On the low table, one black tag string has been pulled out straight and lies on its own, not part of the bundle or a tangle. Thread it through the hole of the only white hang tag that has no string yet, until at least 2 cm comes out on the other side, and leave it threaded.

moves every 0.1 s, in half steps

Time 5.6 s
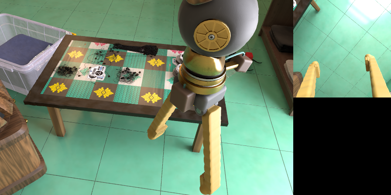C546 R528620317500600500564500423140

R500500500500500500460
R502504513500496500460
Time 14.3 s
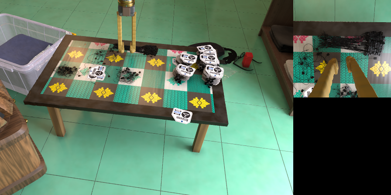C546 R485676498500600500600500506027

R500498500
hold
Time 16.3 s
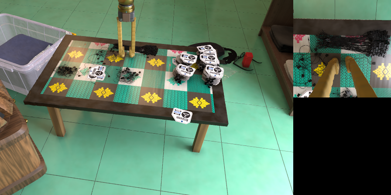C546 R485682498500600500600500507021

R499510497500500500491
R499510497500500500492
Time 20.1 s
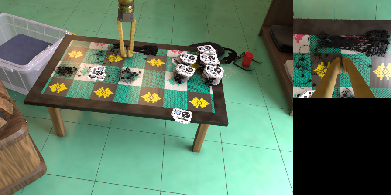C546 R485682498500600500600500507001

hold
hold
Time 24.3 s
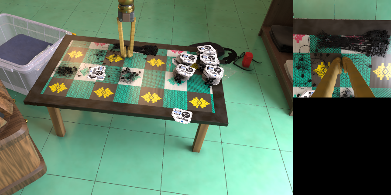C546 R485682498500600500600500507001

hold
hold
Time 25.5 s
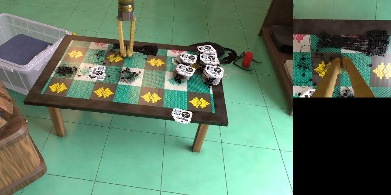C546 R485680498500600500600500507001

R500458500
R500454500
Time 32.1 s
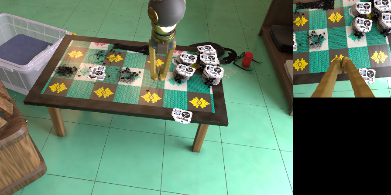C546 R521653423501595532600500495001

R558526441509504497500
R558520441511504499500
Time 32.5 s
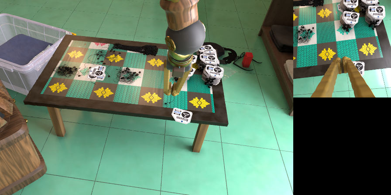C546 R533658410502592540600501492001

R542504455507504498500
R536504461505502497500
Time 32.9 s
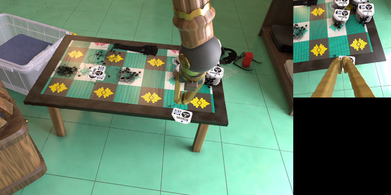C546 R542659401504590543600500491001

R517502480
R513500485
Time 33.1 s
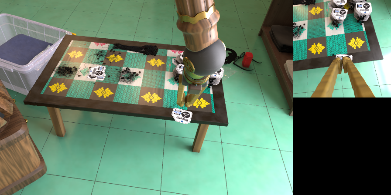C546 R543659400504590543600500491001

R507500492500502500500
hold
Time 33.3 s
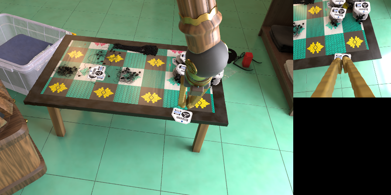C546 R544659398504590543600500491001

R500500500
hold
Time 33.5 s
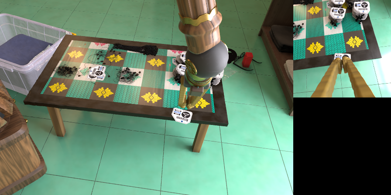C546 R545659398504590543600500490001

hold
hold
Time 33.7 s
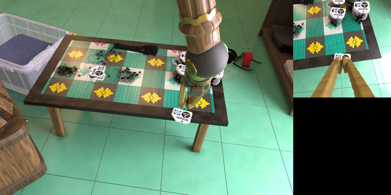C546 R545659398504590543600500490001

hold
hold
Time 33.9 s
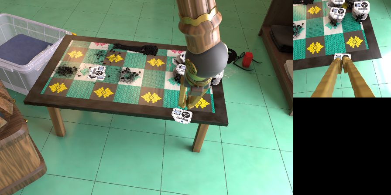C546 R545659398504590543600500490001

hold
hold
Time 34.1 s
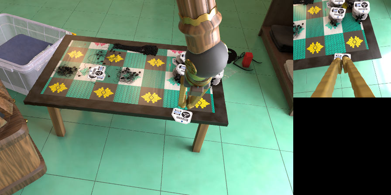C546 R544659398504590543600500490001

hold
hold
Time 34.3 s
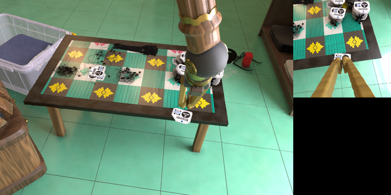C546 R544659398504590543600500490001

hold
hold
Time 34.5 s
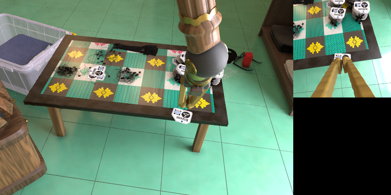C546 R544659398504590543600500490001

hold
hold
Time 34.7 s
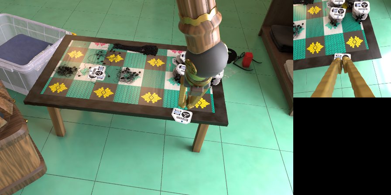C546 R544659398504590543600500490001

hold
hold
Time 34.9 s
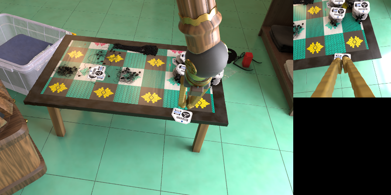C546 R544659398504590543600500490001

hold
hold
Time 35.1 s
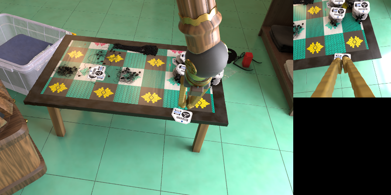C546 R544659398504590543600500490001

hold
hold
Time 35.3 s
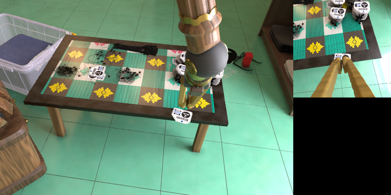C546 R544659398504590543600500490001

hold
hold
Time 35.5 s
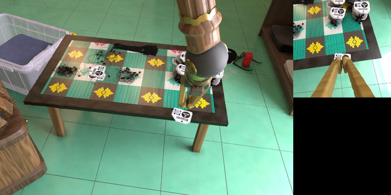C546 R544659398504590543600500490001

hold
hold
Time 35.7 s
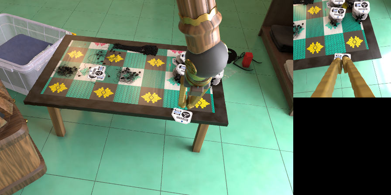C546 R544659398504590543600500490001

hold
hold
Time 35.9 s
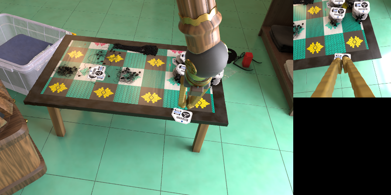C546 R544659398504590543600500490001

hold
hold
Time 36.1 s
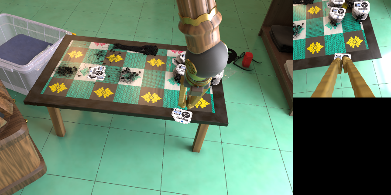C546 R544659398504590543600500490001

hold
hold
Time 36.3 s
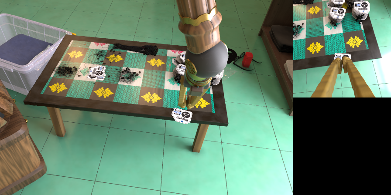C546 R544659398504590543600500490001

hold
hold
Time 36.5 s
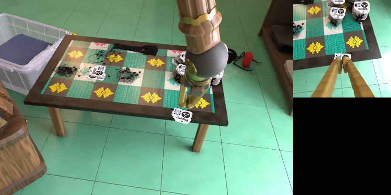C546 R544659398504590543600500490001

hold
hold
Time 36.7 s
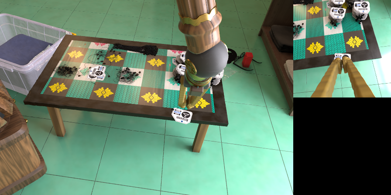C546 R544659398504590543600500490001

R499502497
R497504495
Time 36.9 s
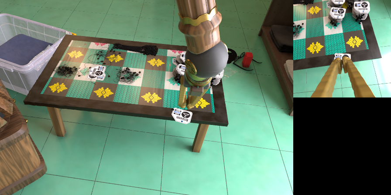C546 R544659398504590543600500490001

R498504493
R500502494
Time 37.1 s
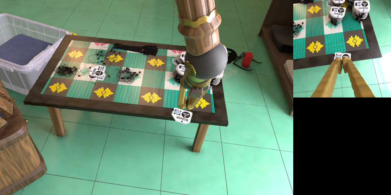C546 R544660397504590543600500490001

R499504496
hold
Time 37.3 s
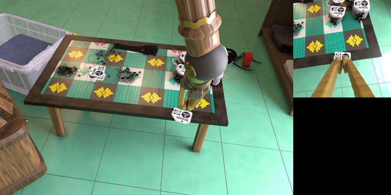C546 R544660397504590543600500490001

R500504500
R500504500
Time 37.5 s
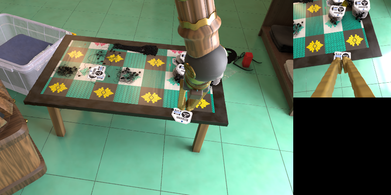C546 R544661397504590543600500490001

R499504502
R500502500
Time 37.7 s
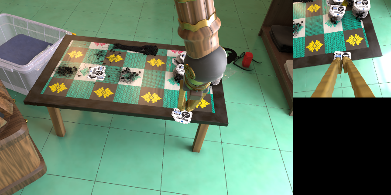C546 R544661397504590543600500490001

R500504500
R500504500
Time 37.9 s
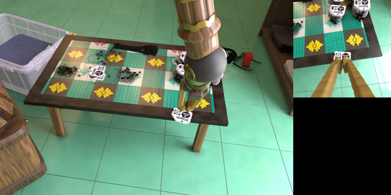C546 R544662397504590543600500490001

R500504500
R500504500
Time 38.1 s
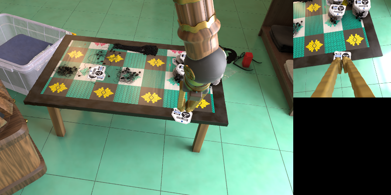C546 R544662397504590543600500490001

R500504500
R500504500
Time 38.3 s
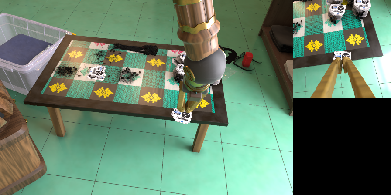C546 R544663397504590543600500490001

R500504500
R500504500
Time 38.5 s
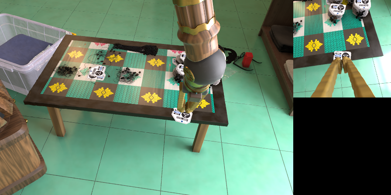C546 R544663397504590543600500490001

R500504500
R500504500
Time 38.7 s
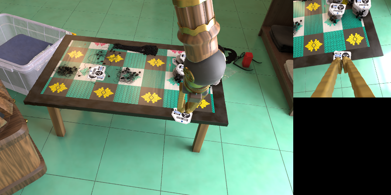C546 R544664397504590543600500490001

hold
hold
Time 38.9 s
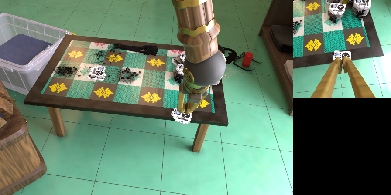C546 R544664397504590543600500490001

hold
R502500501
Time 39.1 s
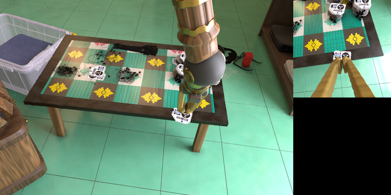C546 R544664397504590543600500490001

hold
hold
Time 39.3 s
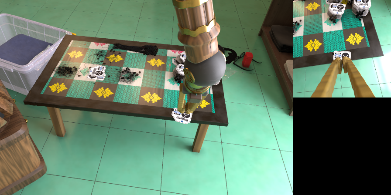C546 R544664397504590543600500490001

hold
hold
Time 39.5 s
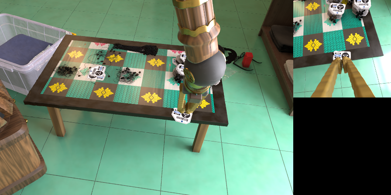C546 R544664397504590543600500490001

hold
hold
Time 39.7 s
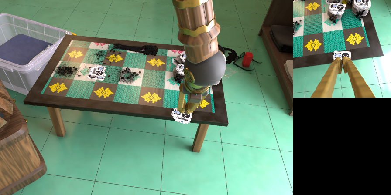C546 R544664397504590543600500490001

hold
hold
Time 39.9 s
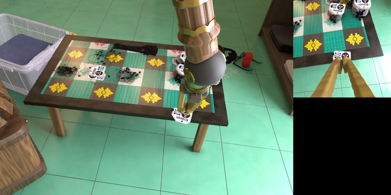C546 R544664397504590543600500490001

hold
hold
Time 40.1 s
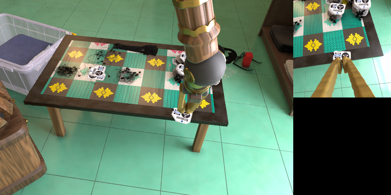C546 R544664397504590543600500490001

R500508500
R500516500
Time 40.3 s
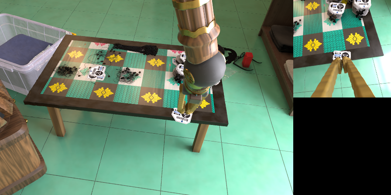C546 R544665397504590543600500490001

R500516500
R500510500
